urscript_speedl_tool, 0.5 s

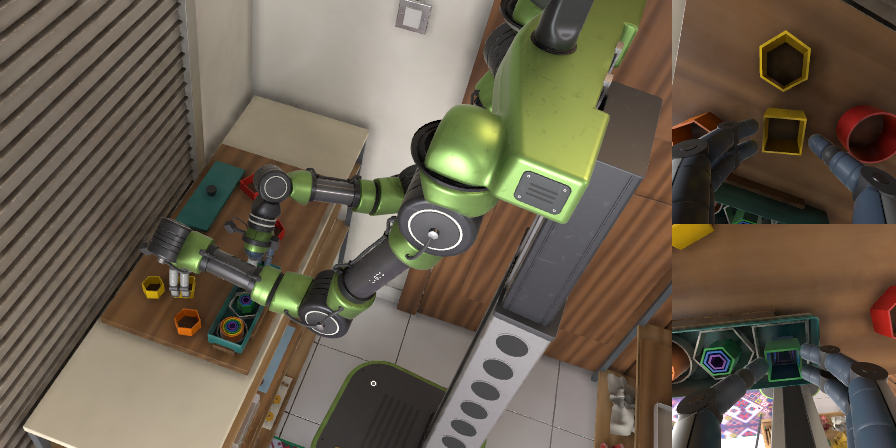R -49 1241 931, 1 100 3, 32 -3 95, 30, tips 0 -24 145, 12 24 146, -12 24 147. L -219 1259 898, 1 100 -2, -1 2 100, 49, tips 0 33 146, 12 -33 147, -12 -32 147. Base. Camera 2162, 8 75 66, 99 -11 0

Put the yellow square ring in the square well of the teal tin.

speedl(in_tool([0.000, 0.000, 0.021, 0.01, 0.00, 0.00]), a=5) # right
rq_move(194) # right
set_thumb([0.000, -0.019, 0.005]) # right
set_index([0.000, 0.016, 0.004]) # right
set_middle([0.000, 0.018, 0.004]) # right
speedl(in_tool([0.000, 0.000, 0.008, 0.00, 0.00, 0.00]), a=5) # left
rq_move(204) # left
set_thumb([0.000, -0.005, 0.000]) # left
set_index([0.000, 0.005, 0.000]) # left
set_middle([0.000, 0.005, 0.000]) # left
set_base([0.000, 0.000, 0.000])
